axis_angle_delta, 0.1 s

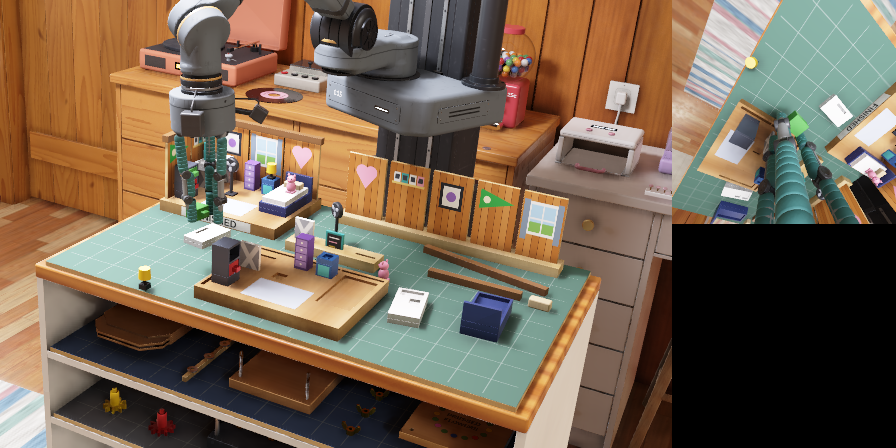R 608 184 116, -3 5 -100, 21 -98 -6, 33. Base. Camera 1374 1336 681, -62 -68 -38, -76 65 7

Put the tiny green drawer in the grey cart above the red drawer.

position: -0.4 5.3 1.0; rotation: 0.23 0.02 0.97 7.7; gripper: 2.9
base: 0.0 0.0 0.0
